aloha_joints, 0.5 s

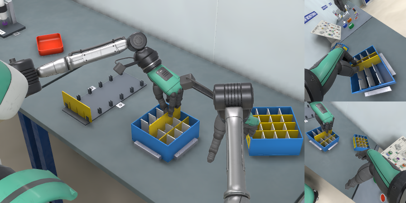R joints 95 70 -69 107 -94 78 -150, 521 -263 1026, -15 11 -98, 98 18 -13, 96, tips 15 -12 123, 21 106 124, 4 106 125, -13 107 122, -28 104 102. L joints 84 10 -60 44 95 -74 -61, 640 -4 903, 1 -9 -100, -9 99 -9, 0, tips 15 -40 124, 17 -52 126, 6 -45 63, -10 -43 56, -22 -42 51. Torso joints 214. Base. Camera -129 -658 1739, 57 54 -62, 67 -74 -2
[1.458, 0.177, -1.041, 0.763, 1.665, -1.288, -1.057, 0.00, 0.015, -0.040, 0.124, 0.017, -0.052, 0.126, 0.006, -0.045, 0.063, -0.010, -0.043, 0.056, -0.022, -0.042, 0.051, 1.660, 1.214, -1.198, 1.863, -1.636, 1.353, -2.622, 1.00, 0.015, -0.012, 0.123, 0.021, 0.106, 0.124, 0.004, 0.106, 0.125, -0.013, 0.107, 0.122, -0.028, 0.104, 0.102, 0.214, 0.000, 0.000, 0.000]

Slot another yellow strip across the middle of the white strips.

[1.414, 0.163, -1.039, 0.734, 1.651, -1.255, -1.102, 0.00, 0.016, -0.048, 0.121, 0.018, -0.042, 0.122, 0.006, -0.045, 0.063, -0.011, -0.043, 0.056, -0.022, -0.042, 0.051, 1.660, 1.214, -1.198, 1.863, -1.636, 1.353, -2.622, 1.00, 0.015, -0.012, 0.123, 0.021, 0.106, 0.124, 0.004, 0.106, 0.125, -0.013, 0.107, 0.122, -0.028, 0.104, 0.102, 0.214, 0.000, 0.000, 0.000]
